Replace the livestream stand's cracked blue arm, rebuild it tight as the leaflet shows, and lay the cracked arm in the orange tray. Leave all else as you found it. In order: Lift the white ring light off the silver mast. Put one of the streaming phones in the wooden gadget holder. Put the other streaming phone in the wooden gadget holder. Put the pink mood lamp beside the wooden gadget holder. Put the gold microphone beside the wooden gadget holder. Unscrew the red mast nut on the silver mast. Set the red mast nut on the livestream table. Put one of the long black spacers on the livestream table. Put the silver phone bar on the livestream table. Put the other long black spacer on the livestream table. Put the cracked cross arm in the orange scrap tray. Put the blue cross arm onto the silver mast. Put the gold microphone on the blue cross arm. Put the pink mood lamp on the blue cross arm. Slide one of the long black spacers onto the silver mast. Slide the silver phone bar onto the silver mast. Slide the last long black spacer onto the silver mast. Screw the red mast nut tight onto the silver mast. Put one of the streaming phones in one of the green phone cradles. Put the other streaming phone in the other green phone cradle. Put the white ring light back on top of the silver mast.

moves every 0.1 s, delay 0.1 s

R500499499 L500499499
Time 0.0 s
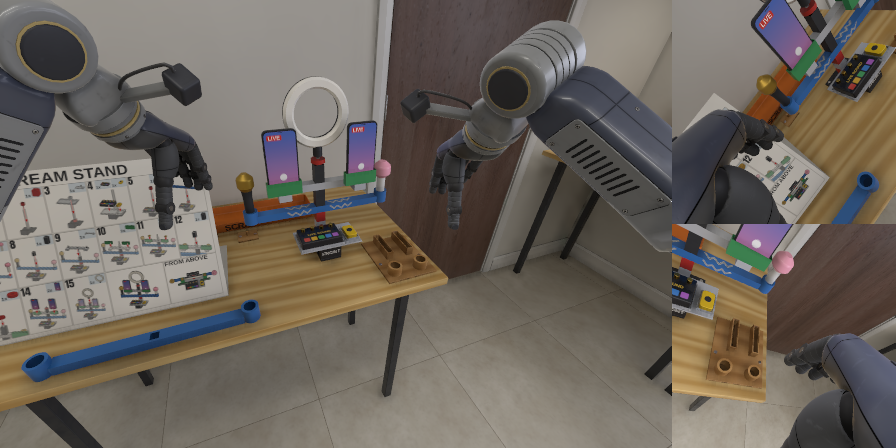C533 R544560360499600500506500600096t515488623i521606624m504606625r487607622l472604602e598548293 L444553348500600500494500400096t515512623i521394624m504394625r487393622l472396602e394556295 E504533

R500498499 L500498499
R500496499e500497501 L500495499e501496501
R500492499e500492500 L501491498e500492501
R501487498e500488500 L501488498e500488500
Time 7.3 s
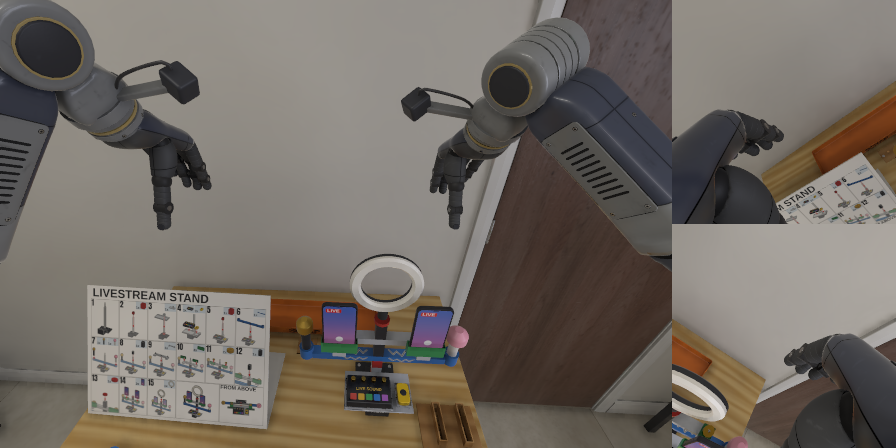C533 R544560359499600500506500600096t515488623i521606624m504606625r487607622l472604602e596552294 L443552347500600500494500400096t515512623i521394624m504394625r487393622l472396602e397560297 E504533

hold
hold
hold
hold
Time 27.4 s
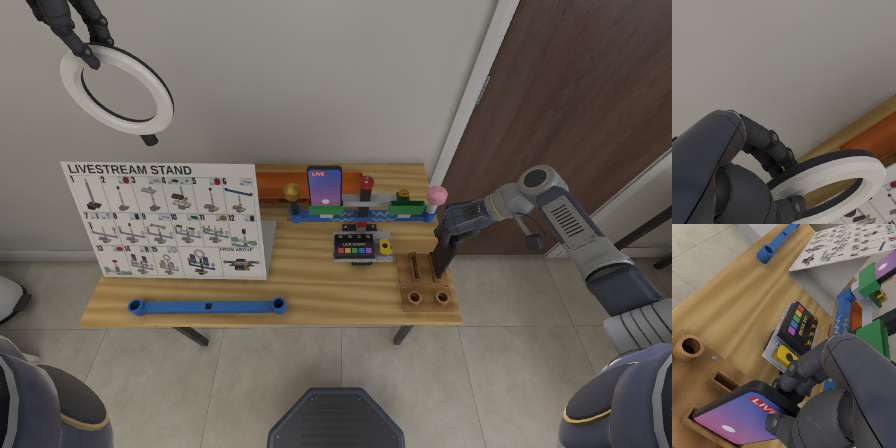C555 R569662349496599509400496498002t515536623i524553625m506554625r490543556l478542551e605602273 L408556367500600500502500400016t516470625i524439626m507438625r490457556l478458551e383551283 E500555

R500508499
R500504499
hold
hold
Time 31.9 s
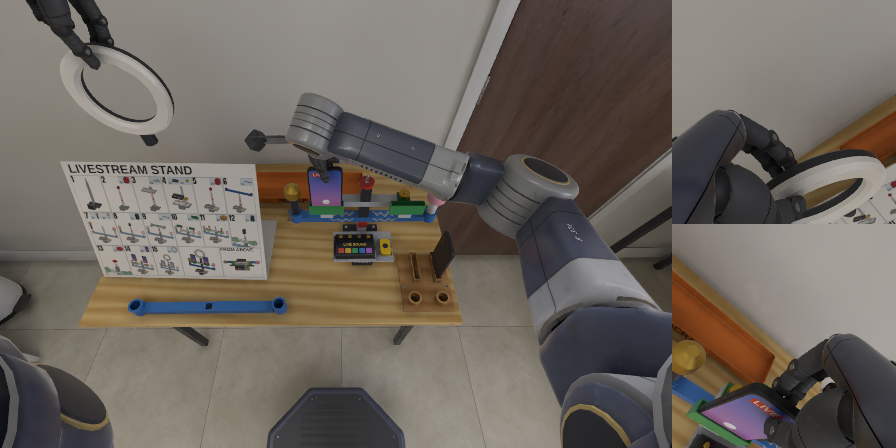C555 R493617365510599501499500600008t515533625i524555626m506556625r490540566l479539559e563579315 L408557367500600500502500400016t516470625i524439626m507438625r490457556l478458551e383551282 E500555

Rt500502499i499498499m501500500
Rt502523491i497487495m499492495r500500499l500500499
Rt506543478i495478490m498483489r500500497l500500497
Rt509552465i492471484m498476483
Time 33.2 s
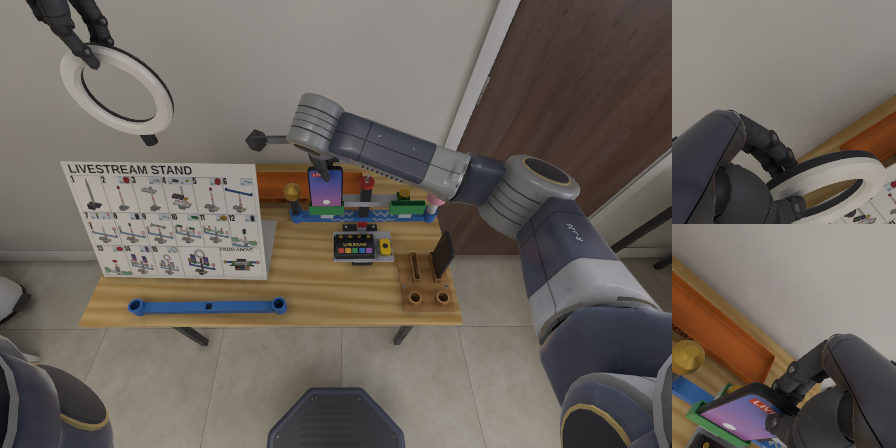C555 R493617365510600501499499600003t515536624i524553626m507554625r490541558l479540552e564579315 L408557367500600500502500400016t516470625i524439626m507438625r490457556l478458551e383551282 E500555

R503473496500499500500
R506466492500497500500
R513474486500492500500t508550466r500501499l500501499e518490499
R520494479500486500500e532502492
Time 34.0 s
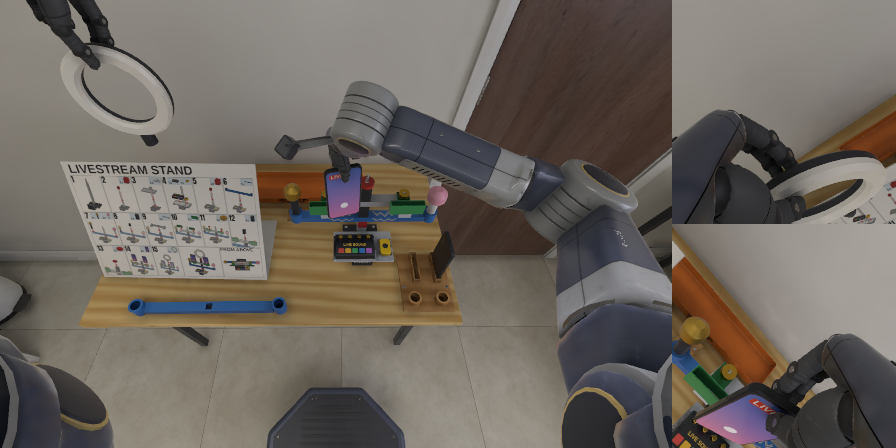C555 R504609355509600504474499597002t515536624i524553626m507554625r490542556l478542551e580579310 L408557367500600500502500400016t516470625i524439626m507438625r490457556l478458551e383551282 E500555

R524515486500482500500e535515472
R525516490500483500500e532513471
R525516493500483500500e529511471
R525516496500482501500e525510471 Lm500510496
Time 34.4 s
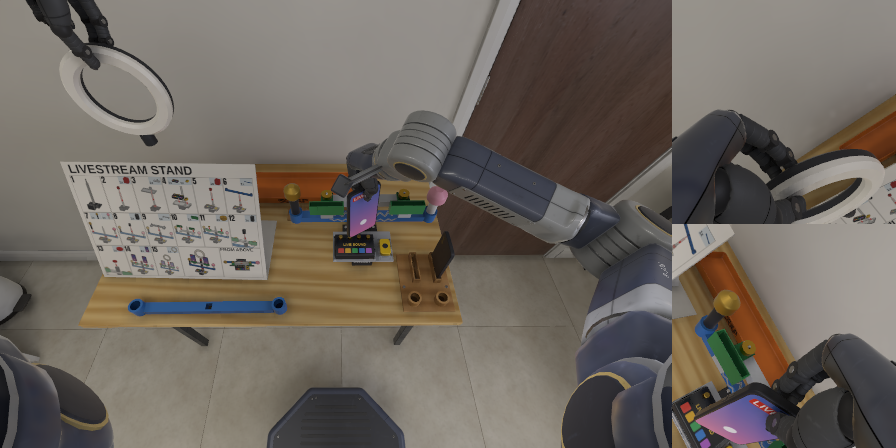C555 R514616349508599506449498586002t515536624i524553626m507554625r490542556l478542551e596585298 L408557367500600500502500400016t516470625i524439626m505439625r490457556l478458551e383551282 E500555

R525516498500482501500e523508471
R525517498500482500500e519506474
R525517498500482500500e516505476
R525517499500483500500e514504478
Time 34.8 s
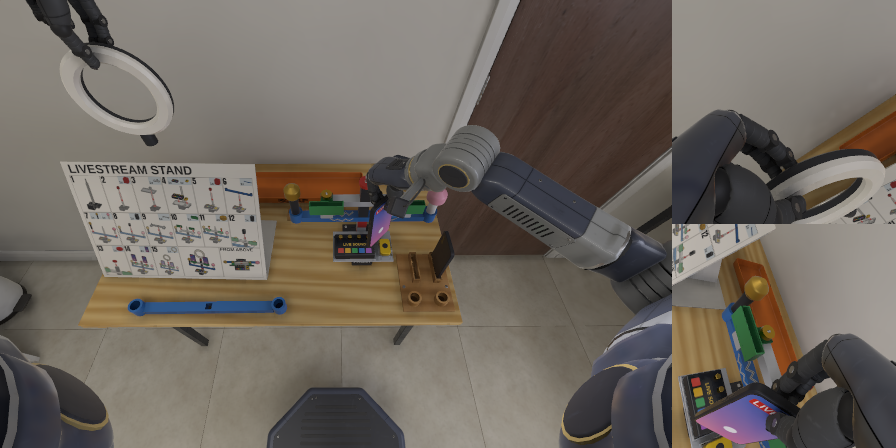C555 R524623348505600508428498569002t515536624i524553626m507554625r490542556l478542551e606589286 L408556367500600500502500400016t516470625i524439626m506438625r490457556l478458551e383551283 E500555

R525517499500483500500
R525517498500482501500
R525516499501482501500
R525516499501482500500
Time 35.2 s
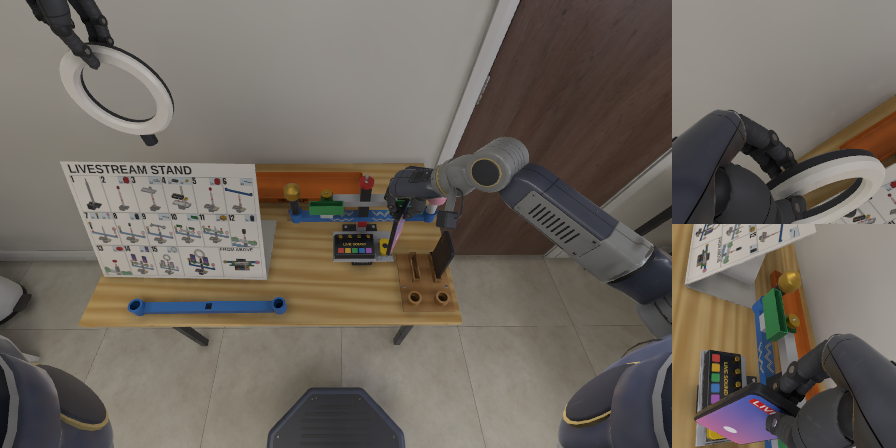C555 R535631348502600509412497548002t515536624i524553626m507554625r490542556l478542551e611591277 L408556367500600500502500400016t516470625i524439626m506438625r490457556l478458551e383551283 E500555

R524517498500482500500
R524517498500482500500
R524518499501482500500
R524521499501482500500 Lt503472489
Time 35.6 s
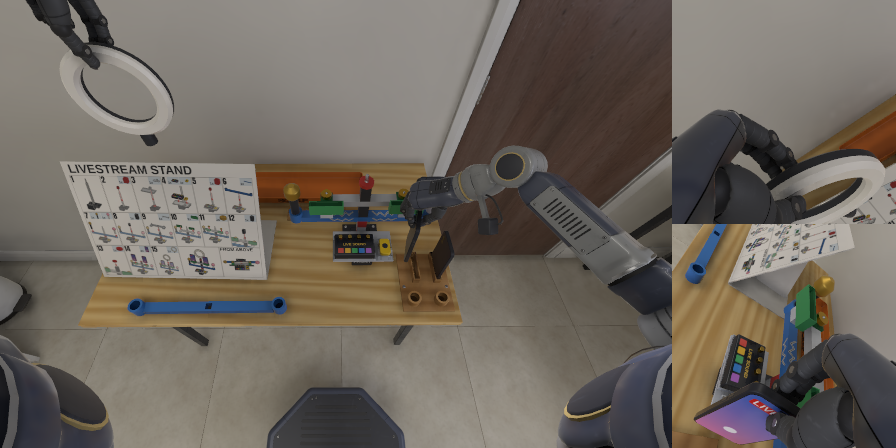C555 R546639348499599510403496523002t515536624i524553626m507554625r490542556l478542551e611594273 L408556367500600500502500400016t516470625i524439626m506438625r490457556l478458551e383551283 E500555

R521525499500484500500e495502506
R515529499500489500500e494504506
R509528499500494499500e493507504
R503520498500497499500e494507503
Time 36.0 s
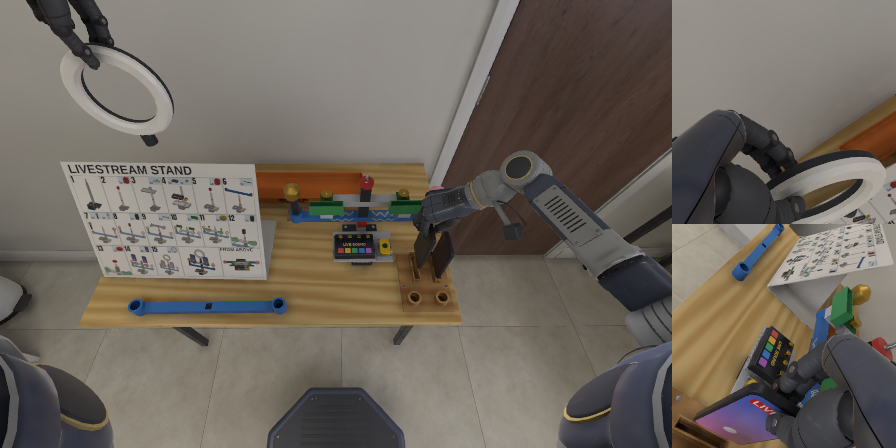C555 R554651349496599511400496501002t515536624i524553626m507554625r490542556l478542551e608596274 L408557367500600500502500400016t515470624i524439626m506438625r490457556l478458551e383551283 E500555

R501510498e497503502
R500503499
hold
hold
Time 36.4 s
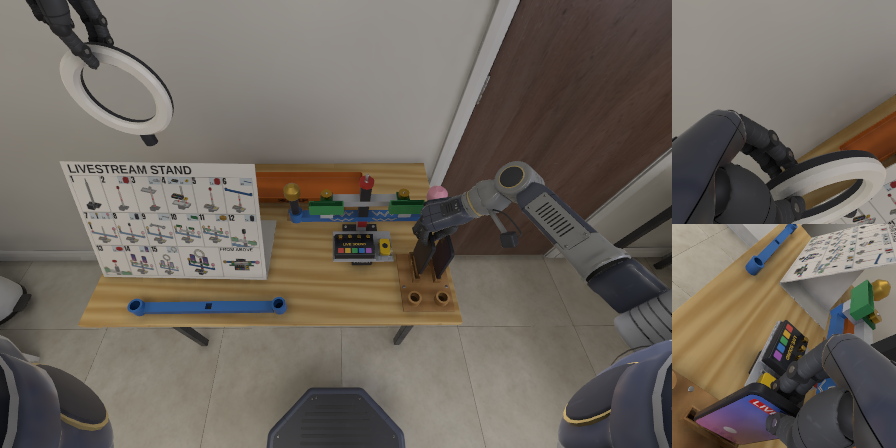C555 R555657348496599510400496498002t515536624i524553626m507554625r490542556l478542551e607598275 L408556367500600500502500400016t515470624i524439626m506438625r490457556l478458551e383551283 E500555

hold
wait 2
R499498499
hold
hold
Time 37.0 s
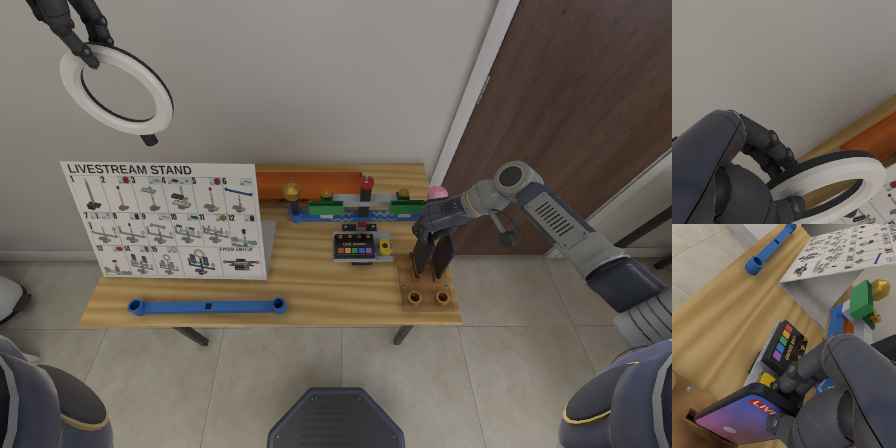C555 R555657349496599510400496498002t515536624i524553626m507554625r490542556l478542551e607598275 L408556367500600500502500400016t515470624i524439626m506438625r490457556l478458551e383551283 E500555

hold
R500502499499502501500
R499504499498504501500
R499504499
R500504499500502500500
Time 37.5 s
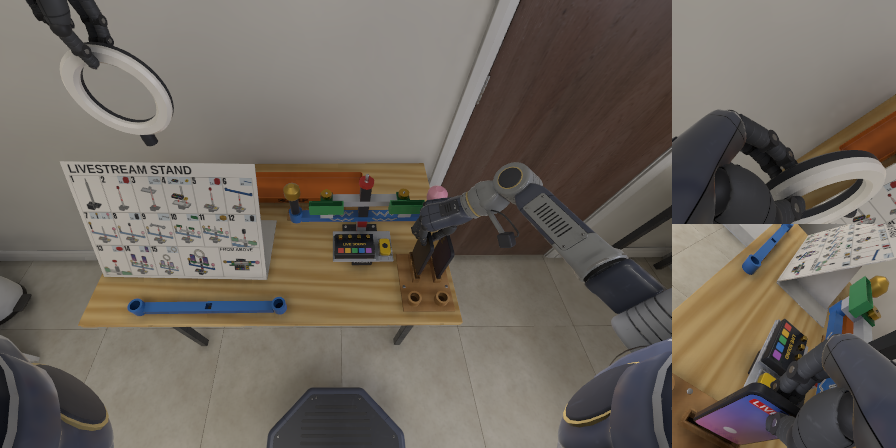C555 R555658349496600509400496501002t515536624i524553626m507554625r490542556l478542551e606599275 L408556367500600500502500400016t515470624i524439626m506438625r490457556l478458551e383551283 E500555

R500505499500501500500
R500507499
R500509499
R500510499
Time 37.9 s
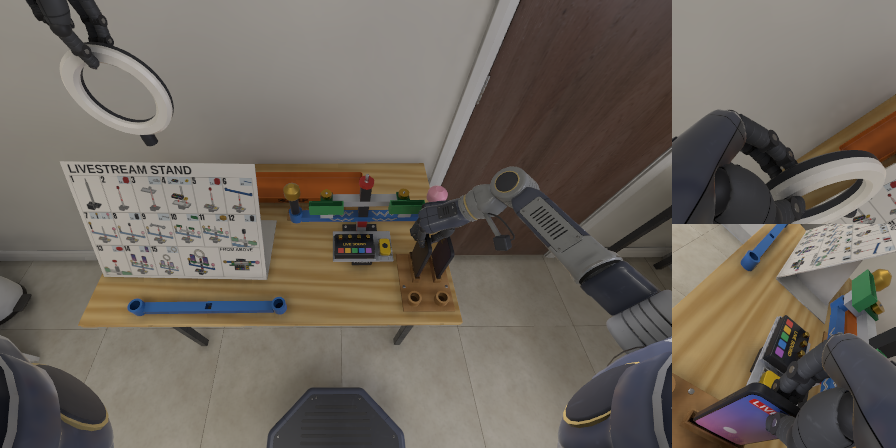C555 R555661349496600508400496503002t515536624i524553626m507554625r490542556l478542551e606600275 L408556367500600500502500400016t515470624i524439626m506438625r490457556l478458551e383551283 E500555

R500509499
R500507499
R501504499
hold
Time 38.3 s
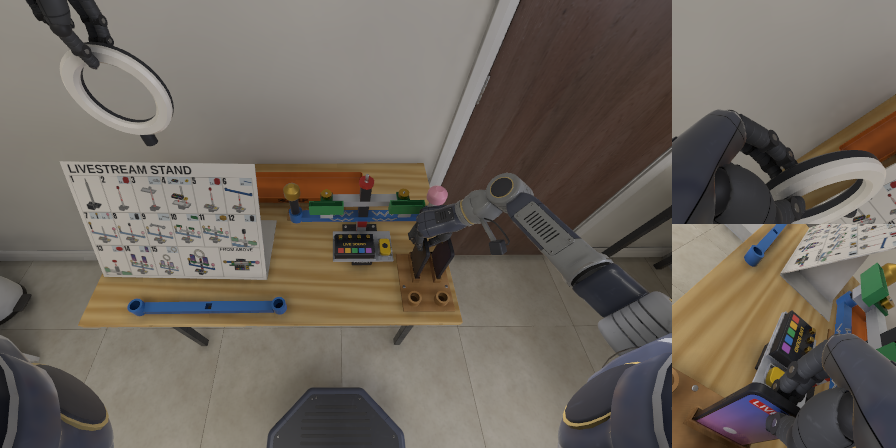C555 R554665349496600508400496503002t515536624i524553626m507554625r490542556l478542551e604602275 L408556367500600500502500400016t515470624i524439626m506438625r490457556l478458551e383551283 E500555

hold
Rt507540478i494477489m498480488r500501500
Rt502515495i498492497m499493497r500501500
R500498499t500499500i500501500m500501500r500499500
R500496498t500498500i500502500m500502500r500499500
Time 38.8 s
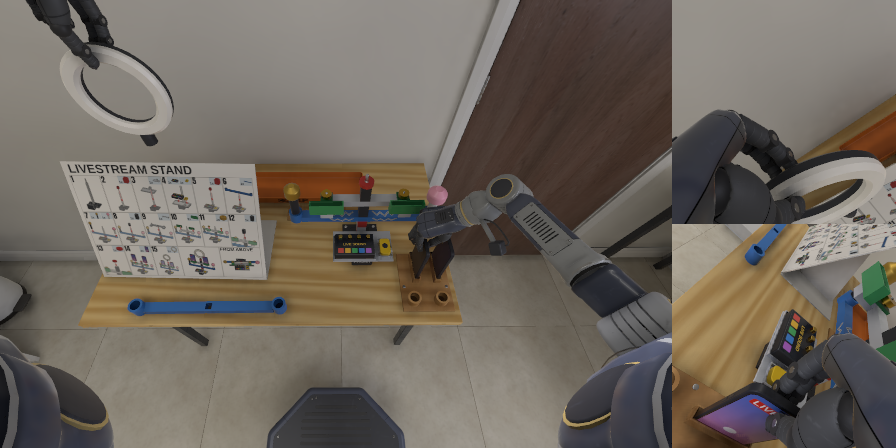C555 R555665349496600508400496503003t515535624i524554626m506554625r490543556l478542551e604602275 L408556367500600500502500400016t515470624i524439626m506438625r490457556l478458551e383551283 E500555

R500487498t500498499i500503499m500503499 Li497519492
R501477498t500497499i500504499m500504499e508489501
R501466492t500490500i500513499m500511500r500500503l500498504e512486497
R501459484t500483501i500520500m500519501r500499504l500499503e515487490
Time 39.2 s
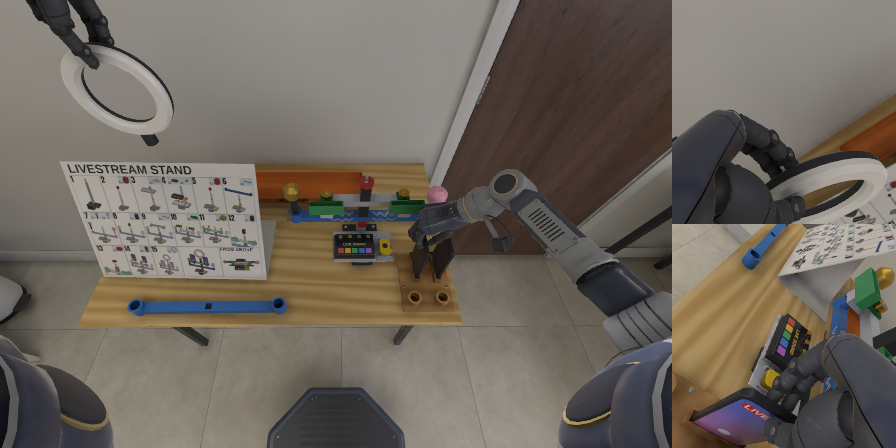C555 R555660349496600509400496503010t515532623i524557625m506558624r490542556l478542551e606600275 L408556367500600500502500400016t515470624i525439626m506438625r490457556l478458551e383551283 E500555

R501458474t500478501i500525500m500524501r500499507l501498506e517489481
R501461465t500481500i500522500m500521500l501500503e517490475
R501462462499501500500m500513500r500499504l500500503e515490472
R503462466499503500500r500500502l500500502e513489475
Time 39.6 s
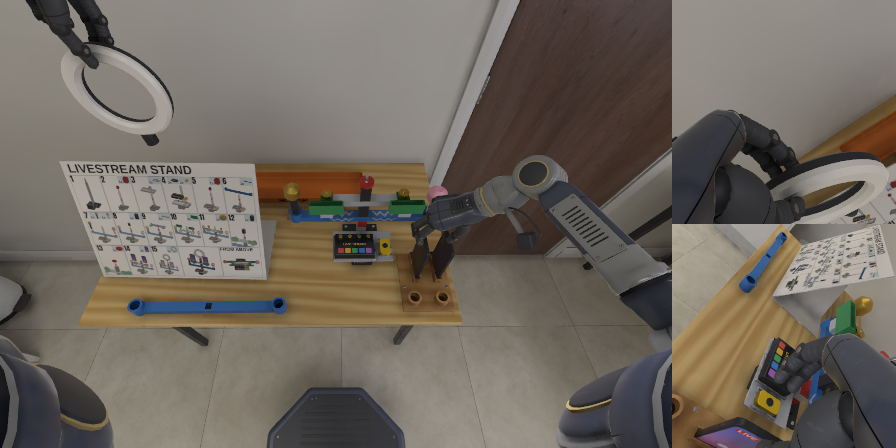C555 R555642338496600509400496503059t515510625i524584625m506583625r490541563l479540556e613594266 L408556367500600500502500400016t515470624i525440626m506438625r490457556l478458551e383551283 E500555

R509465488497510500500i500501500r500500502e510487489
R515471513496517500500e507484505 Lt505472489m500511495
R517485535495519500500l500500501e502485520
R515499547496517499500e495490531
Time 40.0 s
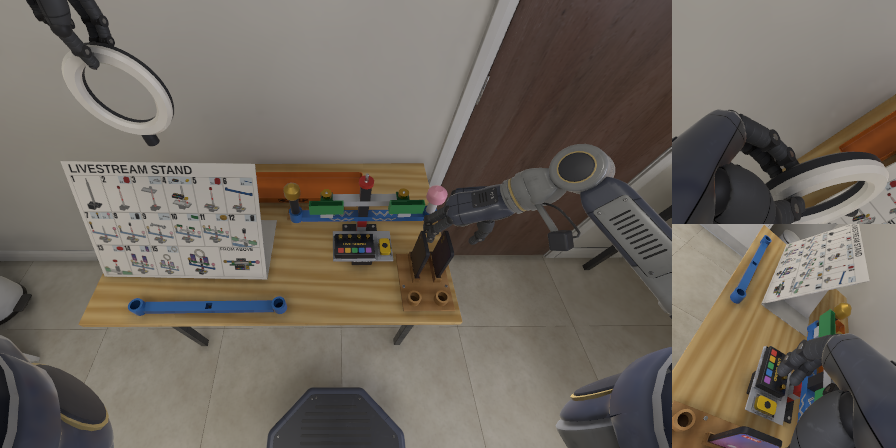C555 R559627334498600506402497518070t515504624i524589625m506589625r491540565l478540558e618589261 L408556367500600500502500400016t515470624i525440626m506438625r490457556l478458551e383551283 E500555

R512508551497514499500e490494536
R509514550498510499500l501499501e486496537
R505519548500506500500e482499538
R502522546501503500500e477501538
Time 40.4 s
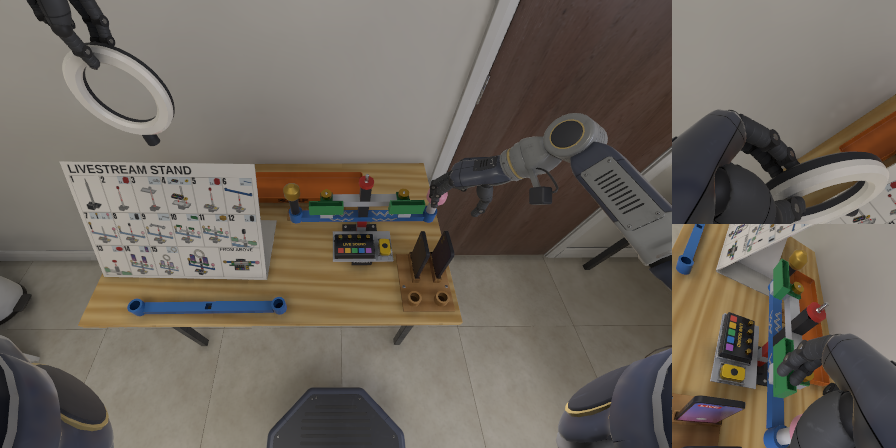C555 R564630354499600500408499538070t515504624i524589625m506589625r491541566l478539559e614585274 L408557367500600500502500400016t515470625i525440626m507438625r490457556l478458551e383551283 E500555

R500523541e475501537
R500521535501500499500
R500515525 Lt506472489
R500509515
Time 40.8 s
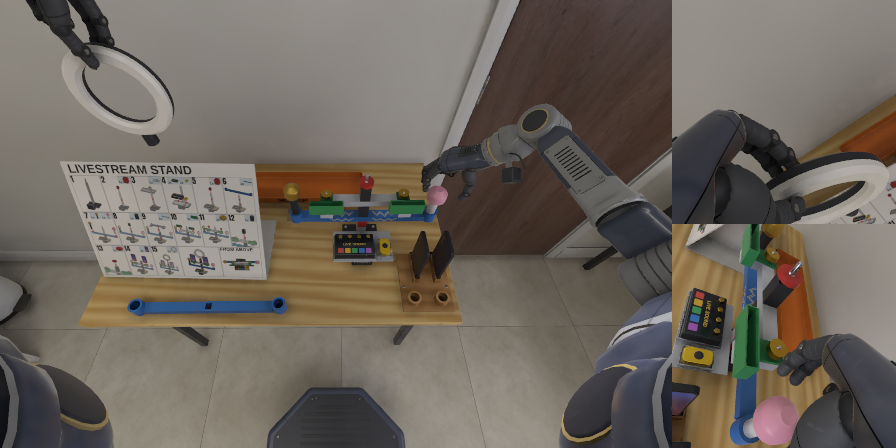C555 R564639373499600500409499541070t515504624i524589625m506589625r491540566l479539560e604585290 L408556367500600500502500400016t515470625i525440626m507438625r490457556l478458551e383551282 E500555

R501504506
hold
hold
hold
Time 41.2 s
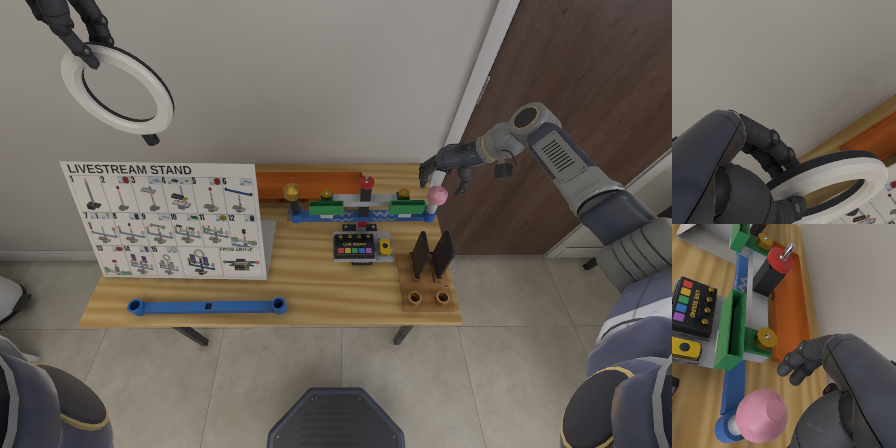C555 R565642377499600501409499541070t515504624i524589625m506589625r491540566l479539560e601585293 L408556367500600500502500400016t516470625i525440626m507438625r490457556l478458551e383551282 E500555

hold
hold
hold
R500500498
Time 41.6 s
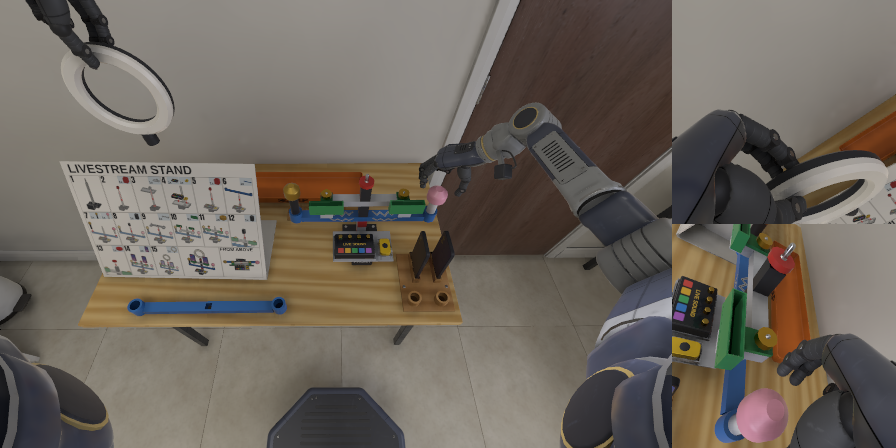C555 R565642377499600501409499541070t515504624i524589625m506589625r491540566l479539560e601585293 L408556367500600500502500400016t516470625i525440626m507438625r490457556l478458551e383551282 E500555

hold
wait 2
R500504499t500506500i500495500m500495500
R500508499
R499511499t500506500i500495500m500495500
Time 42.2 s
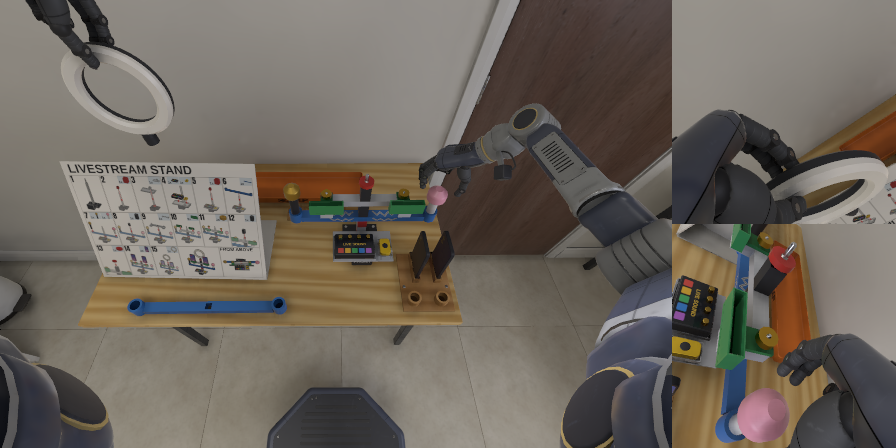C555 R565643377500600501409499541067t515505624i524588625m506588625r491540566l479539560e601586293 L408556367500600500502500400016t516470625i525440626m507438625r490457556l478458551e383551282 E500555

R500512499499501500500t500505500i500495500m500495500
R500510498t500505500i500495500m500495500
R500507499t500504500i500495500m500495500
Rt500504500i500495500m500495500
